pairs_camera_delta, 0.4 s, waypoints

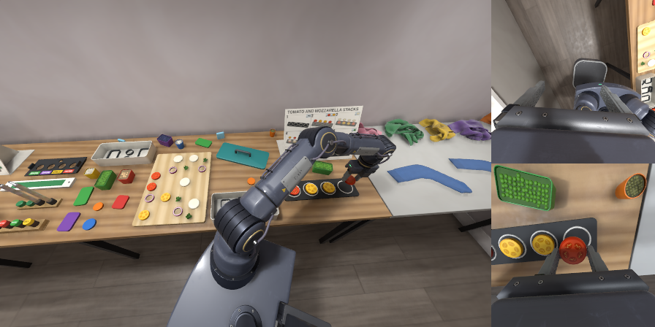R 510 74 797, -1 62 79, 100 -3 4, 53. L -434 332 89, 0 62 79, 34 -74 58, 110. Base. Head -70 52. Camera 1523, 0 -62 -79

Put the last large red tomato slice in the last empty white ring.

R: position x=+12 y=+17 z=+19 rotation rx=+0.4 ry=+1.3 rz=+0.8 grip=-1 | L: position x=+0 y=+0 z=+0 | base forward=+0 left=+0 turn_left=+0.0 | head pan=+0.1 tilt=-0.1
